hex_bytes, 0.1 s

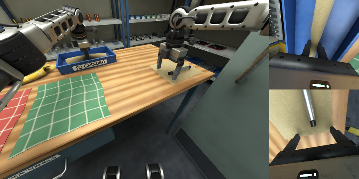R 158 240 391, 0 100 0, 46 0 -89, 104. L -295 227 548, -17 95 28, 48 33 -81, 23. Base. Head -3 43. Camera 1120, 0 68 73, 100 0 0

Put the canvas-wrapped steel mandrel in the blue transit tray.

8008008008008008000D67FE81081D800800800E27800800800800800
